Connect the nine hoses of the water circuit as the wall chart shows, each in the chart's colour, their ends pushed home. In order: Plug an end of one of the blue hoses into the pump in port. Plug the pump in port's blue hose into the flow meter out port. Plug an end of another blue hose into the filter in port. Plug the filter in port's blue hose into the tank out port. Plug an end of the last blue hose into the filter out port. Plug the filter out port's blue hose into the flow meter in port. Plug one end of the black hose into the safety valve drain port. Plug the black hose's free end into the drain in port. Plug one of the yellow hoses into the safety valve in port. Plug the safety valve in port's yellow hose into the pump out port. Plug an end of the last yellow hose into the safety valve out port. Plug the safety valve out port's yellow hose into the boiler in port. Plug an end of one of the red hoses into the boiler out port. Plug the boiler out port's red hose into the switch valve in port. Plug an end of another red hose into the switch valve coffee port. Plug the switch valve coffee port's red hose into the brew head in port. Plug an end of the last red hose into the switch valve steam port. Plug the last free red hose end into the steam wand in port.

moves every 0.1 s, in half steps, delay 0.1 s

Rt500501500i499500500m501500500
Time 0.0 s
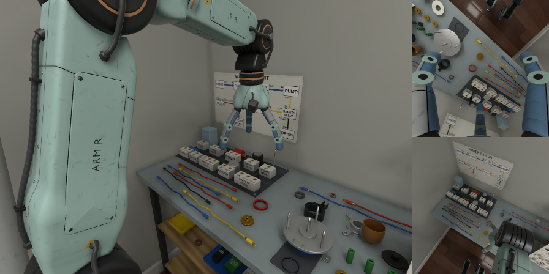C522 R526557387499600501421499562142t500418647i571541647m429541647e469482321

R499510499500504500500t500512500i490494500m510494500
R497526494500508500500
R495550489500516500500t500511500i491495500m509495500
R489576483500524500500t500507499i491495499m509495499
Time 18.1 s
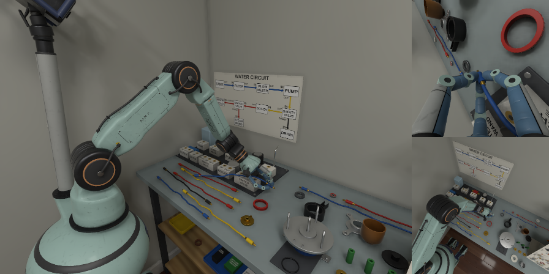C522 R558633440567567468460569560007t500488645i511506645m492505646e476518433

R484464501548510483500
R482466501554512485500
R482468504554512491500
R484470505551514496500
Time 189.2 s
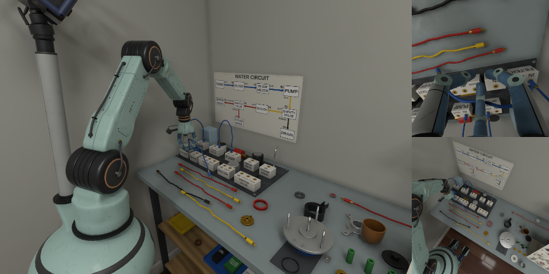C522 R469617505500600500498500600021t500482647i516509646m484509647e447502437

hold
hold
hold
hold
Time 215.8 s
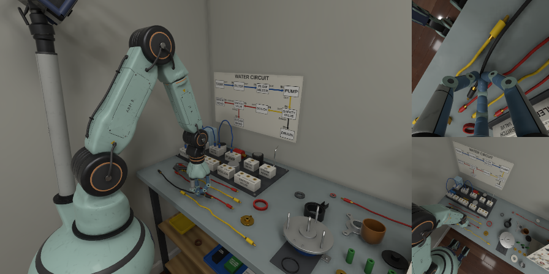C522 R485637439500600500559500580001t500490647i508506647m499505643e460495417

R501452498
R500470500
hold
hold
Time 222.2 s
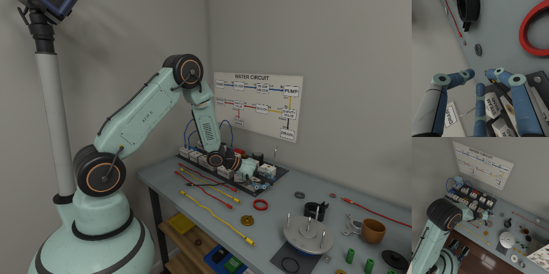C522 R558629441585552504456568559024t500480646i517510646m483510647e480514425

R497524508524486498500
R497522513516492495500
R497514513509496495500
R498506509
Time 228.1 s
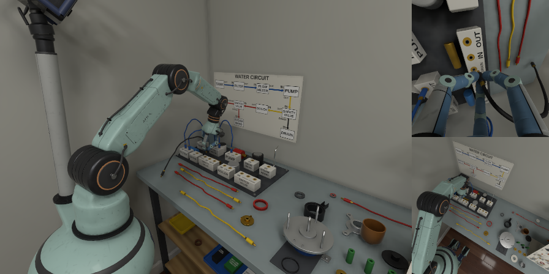C522 R493620510472596498404472494007t500489645i511506645m491505646e467521444

R492512519
R497506508
hold
hold
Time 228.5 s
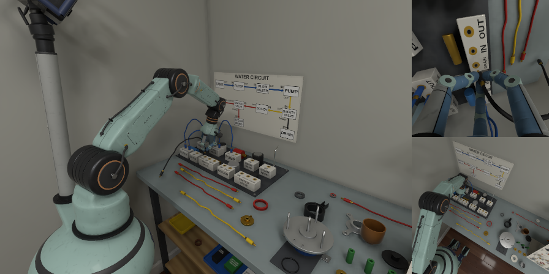C522 R491623513472596498404472494007t500489645i511506645m491505646e467525447

hold
R501510498
R501520498t500520488i474486481m526486480
R501522498
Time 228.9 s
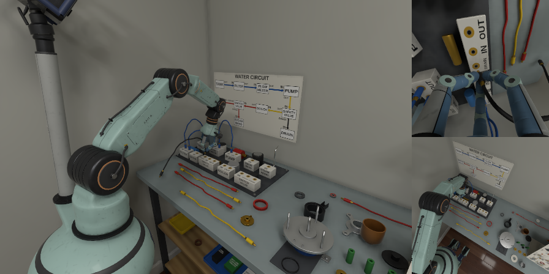C522 R491624513472596499404472494007t500489645i511506645m491505646e467525447

R501518498
R500512500
R499508502
R498506503
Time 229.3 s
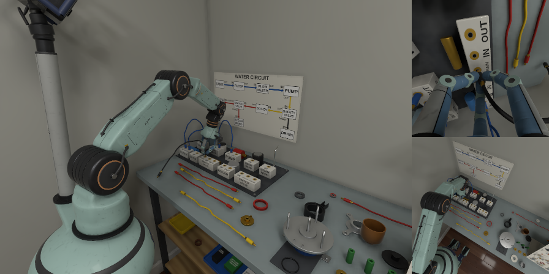C522 R491627513472596499404472494007t500489645i511506645m491505646e467527448

R498506503
R499508502
R499508502
R499508502
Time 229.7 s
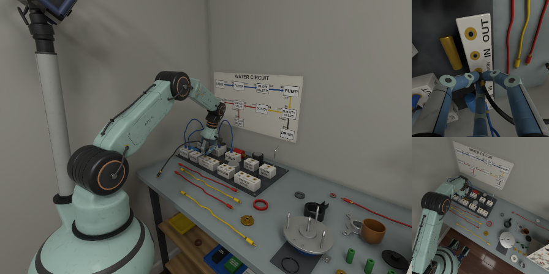C522 R491629513472596499404472494007t500489645i511506645m491506646e467528449

hold
R500508500
hold
hold
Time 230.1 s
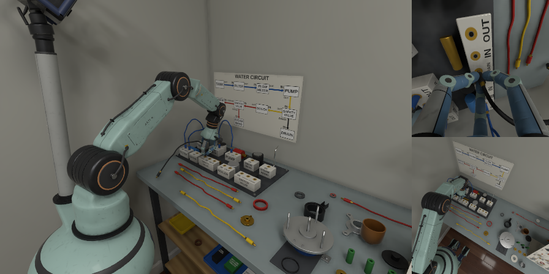C522 R491629513472596499404472494007t500489645i511507645m491506646e468528449

hold
R497512500
R497516500
R497520500
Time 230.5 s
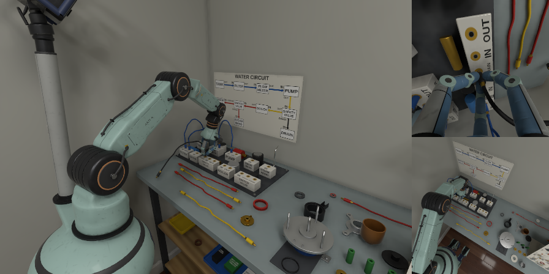C522 R491629513472596499404472494007t500489645i510507645m491506646e468528449

R499520502
hold
R498518499i474484480m526484479
hold
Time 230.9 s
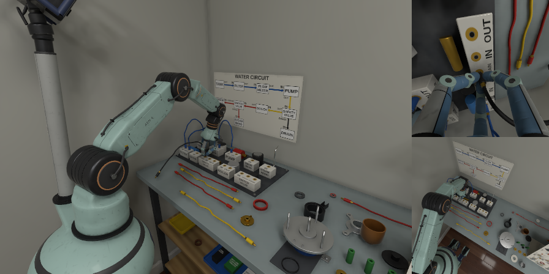C522 R491630514472596499404472494007t500490645i510507645m491506646e468529449

hold
hold
R497508500i475484481m525484480
R497498500t500514492i481488487m520488486
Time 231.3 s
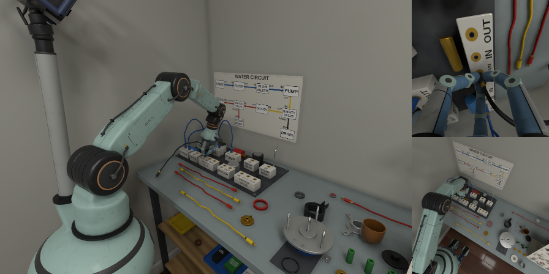C522 R491630513472596499404472494007t500490645i510507645m491506646e468529449

R497498500t500505497i493496496m507496496
Rt500500499i500501500m500501500
Rt500498499i502502500m498502500
R500500500
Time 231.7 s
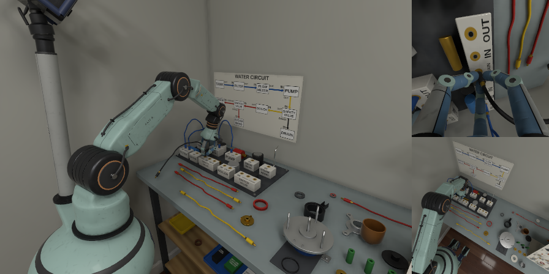C522 R491630513472596499404472494010t500487645i512507646m489506646e467528449

hold
R500498500
R498494499
R496488499
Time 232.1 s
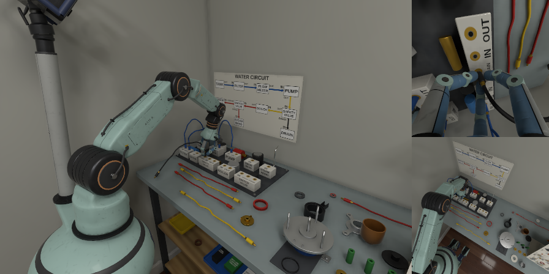C522 R491629513472596499404472494013t500486645i513508645m488507646e467528449

R497480500
R500476500t500501500i499500500
R500484500
R500494500
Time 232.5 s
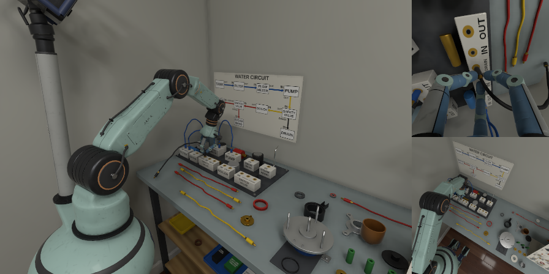C522 R490625513472596499404472494013t500486645i513508645m488507646e467526448

Rt500499501i501500500m498501500
Rt500501502i498498501m502498501
hold
Rt500503501i498498501
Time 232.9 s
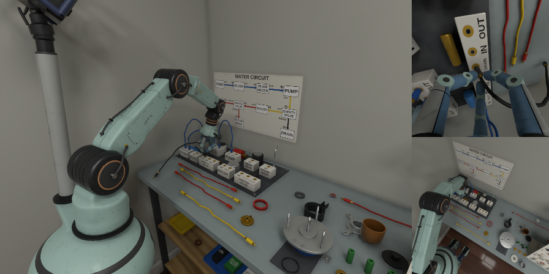C522 R490625513472596499404472494012t500487646i512508646m488507646e467526448

Rt500499500i497497500m504497500
Ri496497500m505497500
Ri496497500m505497500
Ri500499500
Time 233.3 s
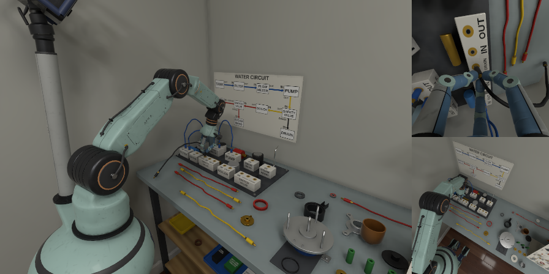C522 R490625513472596499404472494007t500486646i510506647m492504647e467526448

Rt500508497i490495494m510495494
Rt500515493i481490488m519490487
Rt500520489i475486481m524487480
R501504498i475487482
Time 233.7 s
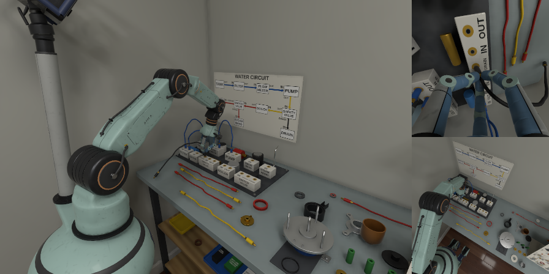C522 R490625513472596499404472494003t500490645i510505647m493503647e467526448

R503508500t500516491
R503514500
R500522500m523488482
R498528499
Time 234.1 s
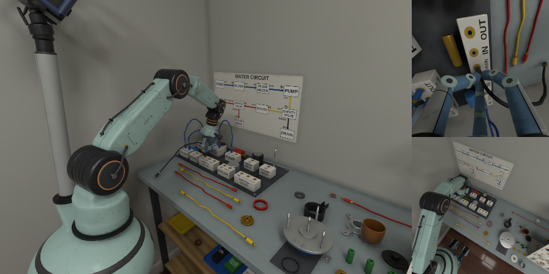C522 R491625513472596499404472494002t500492644i511504647m494502646e467526448

R497534500t500514492
R496536499
hold
hold
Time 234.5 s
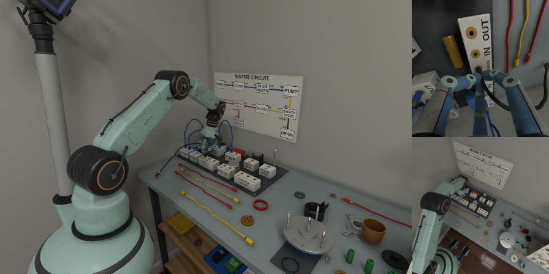C522 R491627514472596499404473494001t500493643i511505646m494503646e467527448

R497528498
R497532498
R497538498
hold
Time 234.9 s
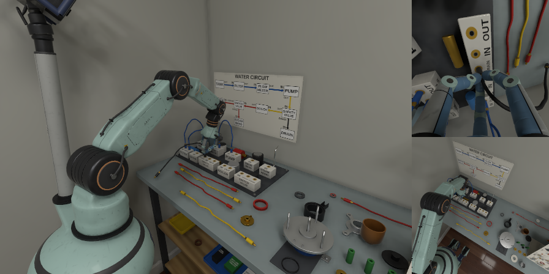C522 R492627514473596500404473494001t500494643i511505646m494503646e467527448

R495534496
R495516496
R495498496t500512493m522487483
R497494498t500506496i481490489m515492489
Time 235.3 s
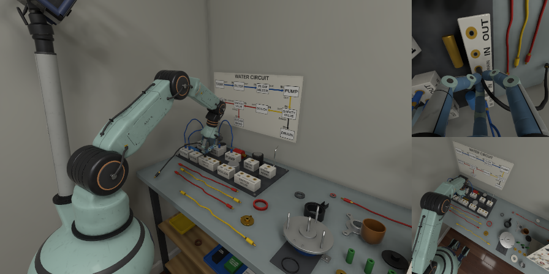C522 R491627514472596499404472494001t500493643i511505646m494502646e467527448

Rt500496500i495499496m501501497
Rt500488503i505504500m491507501
Rt500488503i506506500m489509501
Rt500489503i508506501m488509502
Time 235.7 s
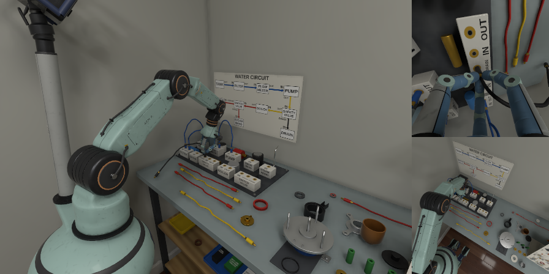C522 R491626513472596499404472494010t500486645i512506646m490505645e467527448

Rt500496501i504503501m494504501
hold
R500496500t500501500m501499500
R506478499
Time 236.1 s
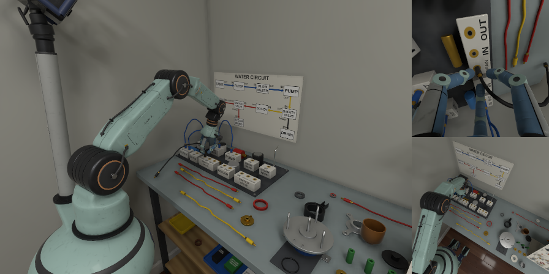C522 R491626513472596499404472494026t500479647i518510647m482511646e467526448

R513456500
R516446499
R516448499
R510470500
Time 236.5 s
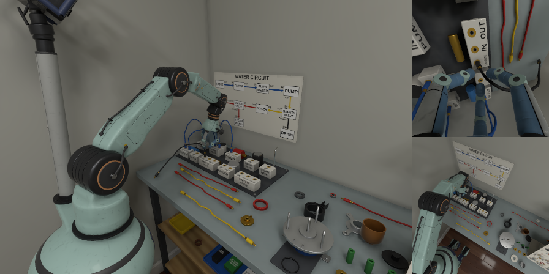C522 R494616513472596499404472493024t500480647i518510647m483510646e467524446

hold
R500500500
hold
R500498497500502500500
R500492490497512500500
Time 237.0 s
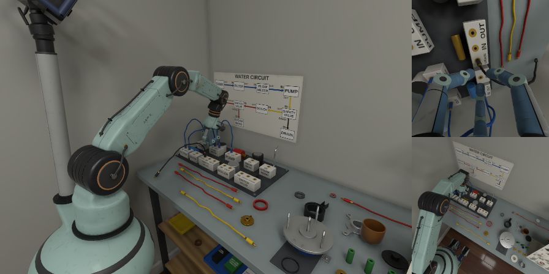C522 R495614513472596499404472494024t500480647i518510647m483510646e467523446

R502484478492524501500
R498476463483540502500
R488474450477556500500
R473480446474566500500
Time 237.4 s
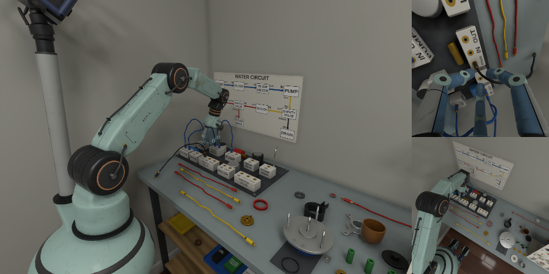C522 R495611509471596497405471512024t500480647i518510647m483510646e467519443

R458492447473568499500
R447502448471570498500
R441508452472570496500
R439514455474570498500
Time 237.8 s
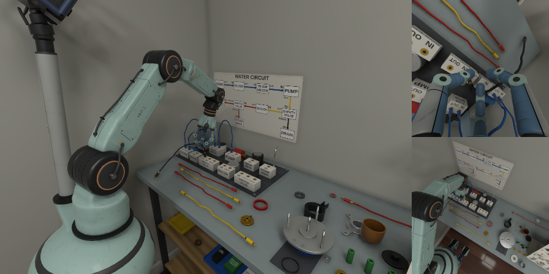C522 R486608497469595494424480562024t500480647i518510647m483510646e462509436

R439516458474568498500
R437518461474570495500
R429520467472570493500
R422522480472570493500
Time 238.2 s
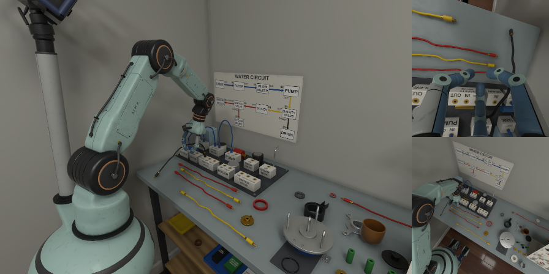C522 R473612488468594492467497594024t500480647i518510647m483510646e456502431

R415526492472570491500
R411530497472570491500
R411532497473570489500
R418530497474570488500
